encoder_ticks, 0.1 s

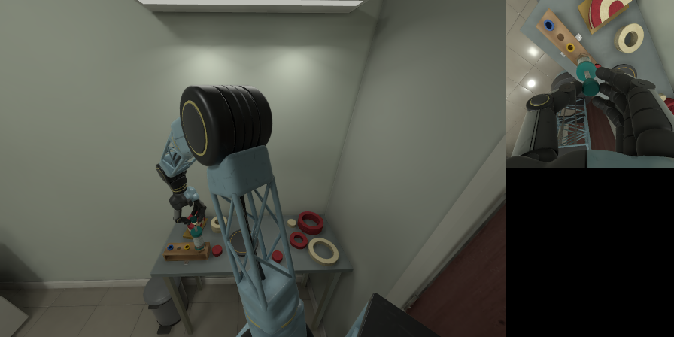R joints 10 15 7 112 -11 53 92, 623 -78 1137, 0 -13 -99, 2 -99 13, 28, tips 0 -25 176, 30 18 177, 0 26 179, -30 17 177. Torso joints 543. Camera 4 139 1722, 62 -62 -48, -71 -71 0
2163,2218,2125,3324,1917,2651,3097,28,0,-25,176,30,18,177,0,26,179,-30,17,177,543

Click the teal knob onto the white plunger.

2160,2233,2121,3335,1912,2626,3103,13,0,-15,174,30,17,177,0,15,175,-30,16,177,543
